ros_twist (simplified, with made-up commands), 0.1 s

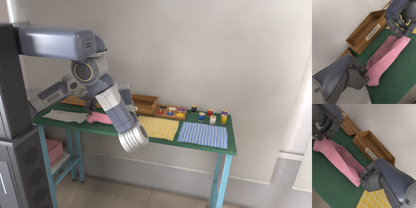R 431 -197 52, 0 0 -100, 97 26 0, 0, tips 15 40 123, 22 52 125, 4 52 124, -13 47 122, -28 49 110. L 431 -6 54, 0 0 -100, -97 26 0, 0, tips 16 -34 124, 21 -49 125, 4 -47 125, -13 -47 121, -28 -49 109. Base. Camera -639 -610 631, 90 19 -40, 23 -97 4

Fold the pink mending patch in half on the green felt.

right_twist: {linear: {x: -0.083, y: 0.003, z: -0.049}, angular: {x: 0.00, y: 0.00, z: 0.00}}
right_gripper: {position: 0.000}
right_thumb: {thumb_x: 0.000, thumb_y: 0.000, thumb_z: 0.000}
right_index: {index_x: 0.000, index_y: 0.000, index_z: 0.000}
right_middle: {middle_x: 0.000, middle_y: 0.000, middle_z: 0.000}
right_ring: {ring_x: 0.000, ring_y: 0.000, ring_z: 0.000}
right_little: {little_x: 0.000, little_y: 0.000, little_z: 0.000}
left_twist: {linear: {x: -0.071, y: -0.002, z: -0.053}, angular: {x: 0.00, y: 0.00, z: 0.00}}
left_gripper: {position: 0.000}
left_thumb: {thumb_x: 0.000, thumb_y: 0.000, thumb_z: 0.000}
left_index: {index_x: 0.000, index_y: 0.000, index_z: 0.000}
left_middle: {middle_x: 0.000, middle_y: 0.000, middle_z: 0.000}
left_ring: {ring_x: 0.000, ring_y: 0.000, ring_z: 0.000}
left_little: {little_x: 0.000, little_y: 0.000, little_z: 0.000}
cmd_vel: {linear: {x: 0.000, y: 0.000}, angular: {z: 0.00}}
